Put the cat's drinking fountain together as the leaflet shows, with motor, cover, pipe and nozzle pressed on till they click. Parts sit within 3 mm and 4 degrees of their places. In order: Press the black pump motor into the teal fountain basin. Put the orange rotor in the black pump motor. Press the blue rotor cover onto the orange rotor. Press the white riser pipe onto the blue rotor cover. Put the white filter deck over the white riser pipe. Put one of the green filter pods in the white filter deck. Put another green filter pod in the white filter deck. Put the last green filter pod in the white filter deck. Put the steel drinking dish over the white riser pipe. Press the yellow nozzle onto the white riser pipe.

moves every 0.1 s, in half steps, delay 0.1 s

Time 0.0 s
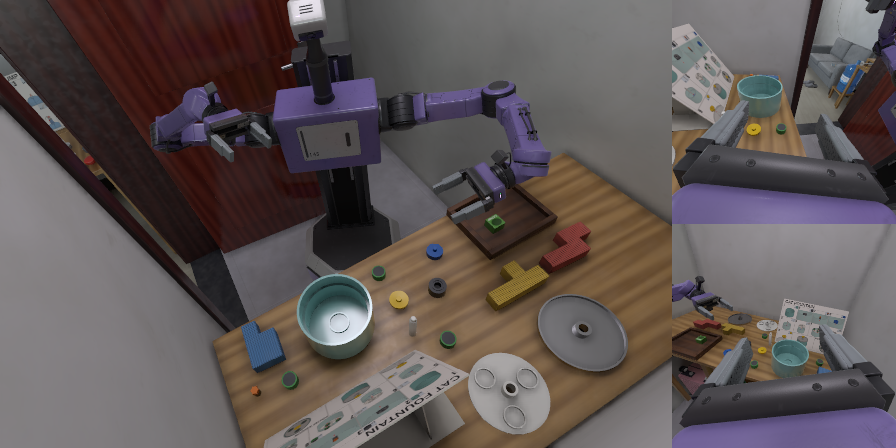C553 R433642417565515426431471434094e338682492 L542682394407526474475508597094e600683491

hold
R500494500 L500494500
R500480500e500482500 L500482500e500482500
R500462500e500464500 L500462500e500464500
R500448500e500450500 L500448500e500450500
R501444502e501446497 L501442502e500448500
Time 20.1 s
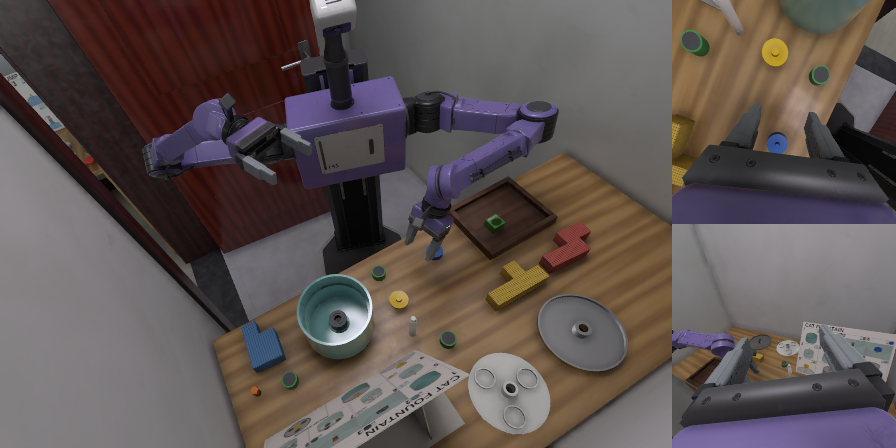C553 R465625383580513441442496419094e357665444 L528718386473593477435500576061e610673449

R538472528589474424500
R535460525605472413500
R526448517621468405500
R513438500635466397500
R495430478650464390500
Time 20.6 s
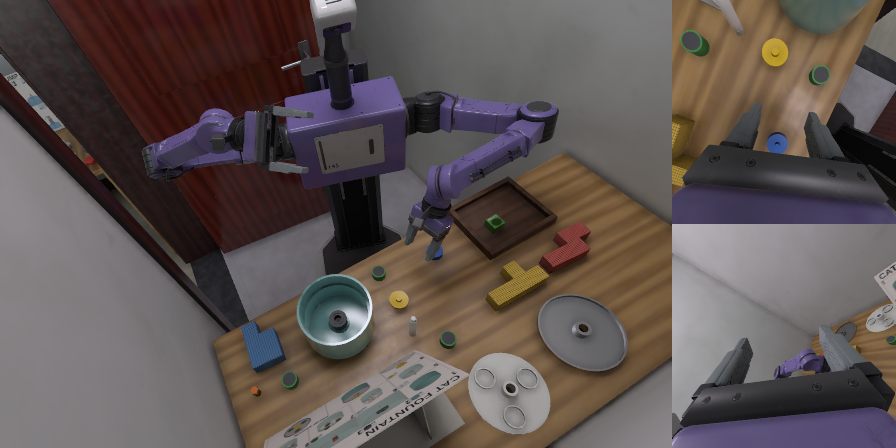C553 R473617389593491464486583446094e358665442 L528718386473593477435500576061e610673449

R479432452661462385500
R459442423667460379500
R441462393671460371500
R427492368673464364500e506502486
R418530352672468358500e507500487
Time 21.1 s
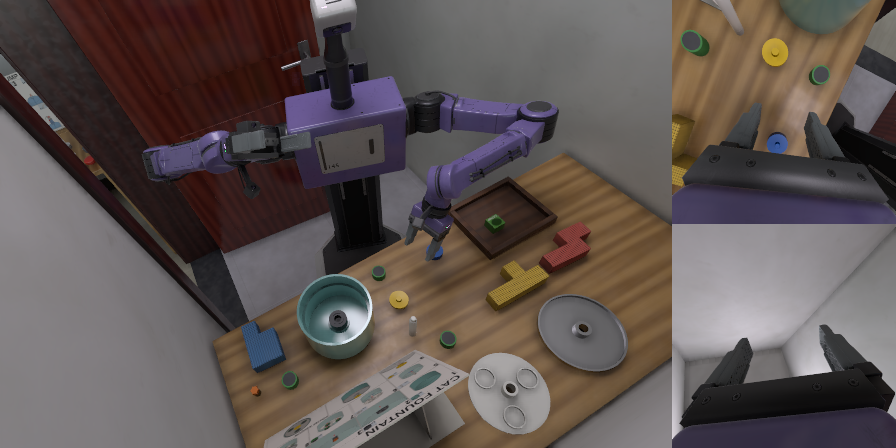C553 R465604373577456453564542565094e359665440 L528718386473593476435500576061e610673449

R412570347666476354500e505498490
R412610352661486351500e507498487
R417648369653498354500e505500488
R423678394646512356500e507500487
R435696426636526365500e507500487
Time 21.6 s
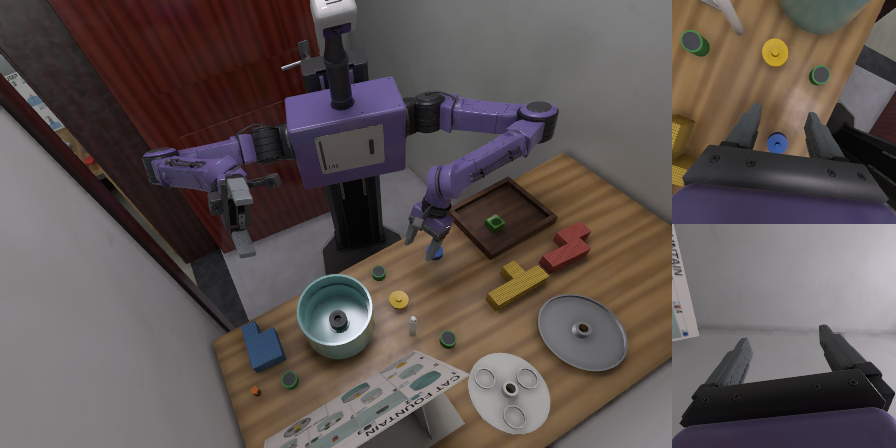C553 R445626339540480410509404525094e361665437 L528718386473593477435500576061e610673449

R448698460627538376500e507498487
R460692492617546390500e507498487
R467678516606552404500e505498490
R477656534593554421500
R485632545581550437500
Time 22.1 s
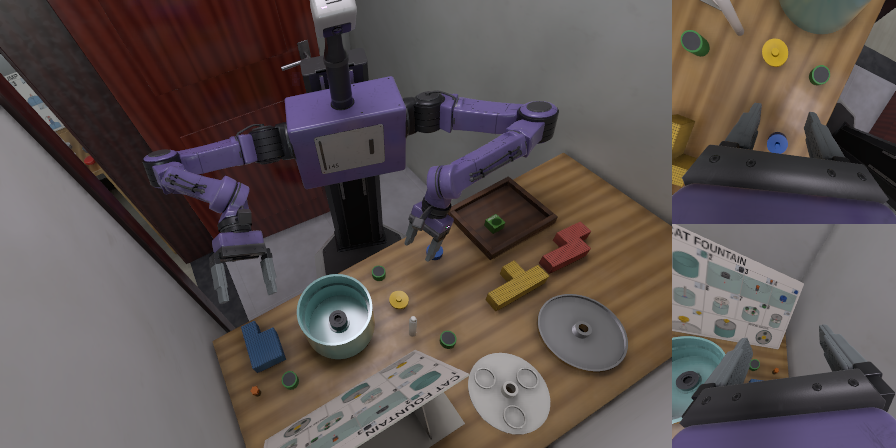C553 R435670334519545413423451458094e362665435 L528718386473593477435500576061e610673449

R492606549569546451500
R495580544554538464500
R499554536538528475500
R499532523525518486500
R499514511
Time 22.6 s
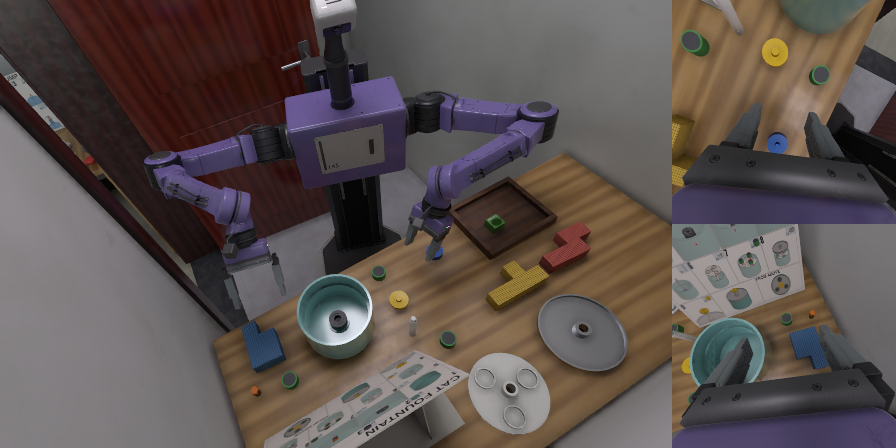C553 R433690344515575435403498475094e362665433 L528718386473593477435500576061e610673449

R499504503
hold
R500500500500500500500
hold
R499502498
R493514483502500499500
R484532463506500500500
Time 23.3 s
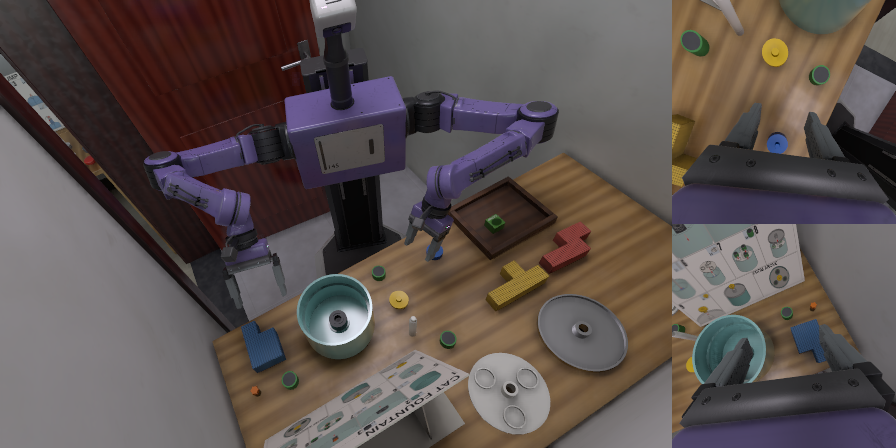C553 R433692344515577438403500477094e363665433 L528718386473593477435500576061e610673449

R475550441511502503500
R469562428514502504500
R467568422516502503500
R467570422516502503460
R465572423516504503460
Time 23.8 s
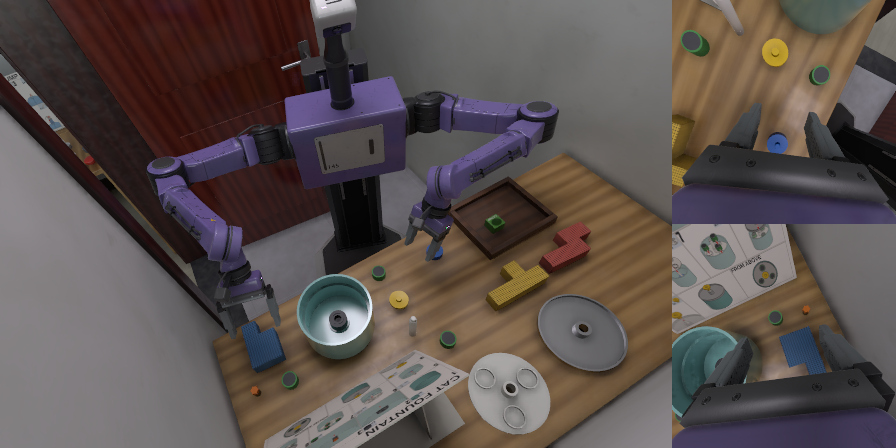C553 R427704330512583446402500478094e367665426 L528718386473593477435500576061e610673449

R468572424516504503460
R468574426516502503487
R472574429516502503500
R478568442514502504500
R484558457509502503500
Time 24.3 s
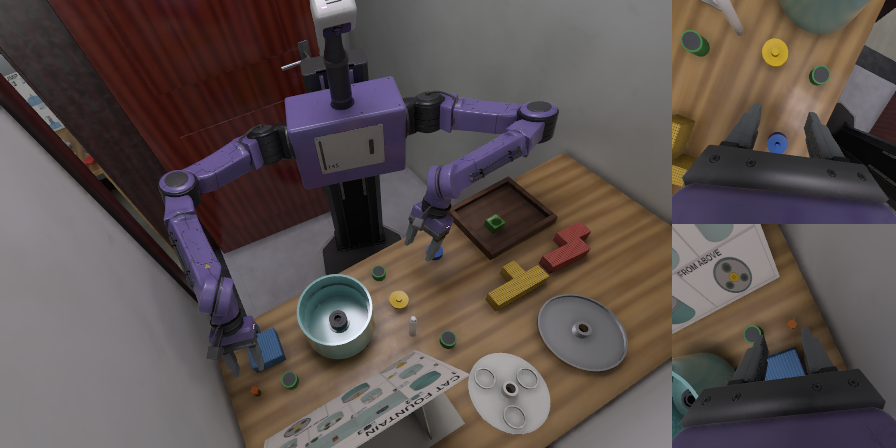C553 R420721313509590457402501480048e377667413 L528718386473593476435500576061e610673449

R490538476505502503500
hold
R499502498
R500500500500500500500
hold
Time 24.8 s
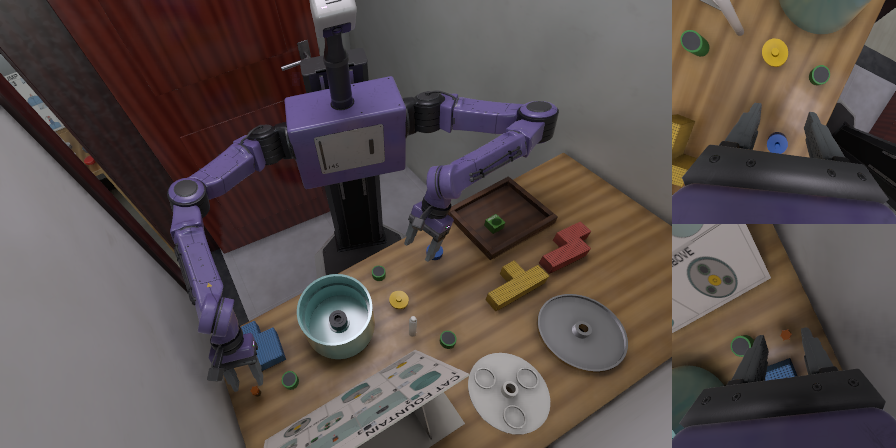C553 R418728308508592461402500481048e383670408 L528718386473593477435500576061e610673449

R500500500
R500502500
R501516496
R501534491
R502546487
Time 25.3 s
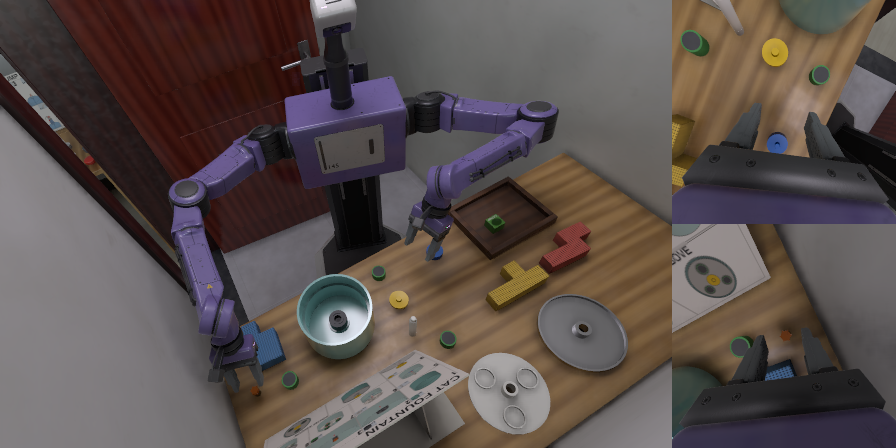C553 R418730308508592461402500481048e384670408 L528718386473593477435500576061e610673449

R502546487
R501540491
R500528494
R501516497
hold
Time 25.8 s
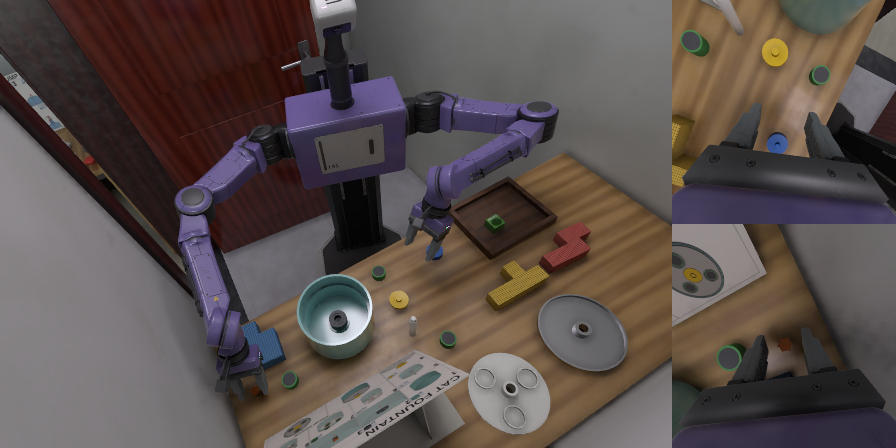C553 R418739306508592461402500481048e386675405 L528718386473593477435500576061e610673449

R500502500
hold
hold
R500500500500500500465
hold
hold
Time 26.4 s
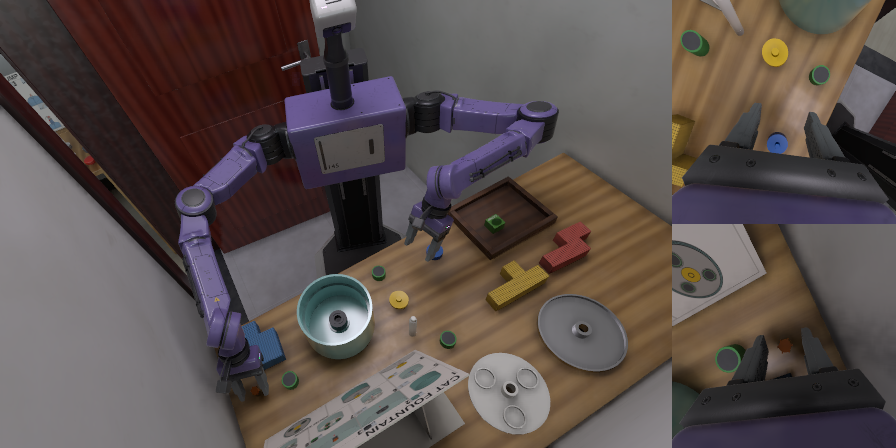C553 R418739305508592461402500481033e387675405 L528718386473593477435500576061e610673449

hold
R501496502
R501478502500498500491
R501454502
R506424505500496500500
R514402510500496500500
